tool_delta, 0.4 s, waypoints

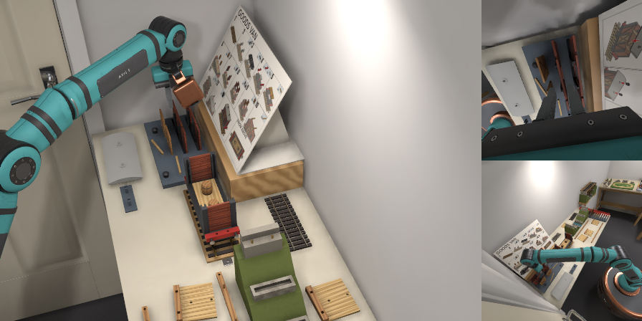R -232 1102 1522, 0 100 -1, 95 0 30, 23. Base. Camera 1243, -3 66 75, 100 4 0

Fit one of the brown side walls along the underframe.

R500500552500501501500 B500500500
